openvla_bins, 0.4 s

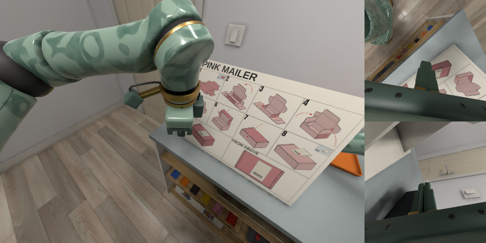R 319 -27 492, -73 -40 56, -8 -76 -65, 0. L -2 27 328, 1 61 79, 3 -79 61, 0. Base. Head 3 44. Camera 407, 0 -71 -70

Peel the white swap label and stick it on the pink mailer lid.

128 118 117 128 128 128 0 128 128 128 128 128 128 0 128 128 128 128 128
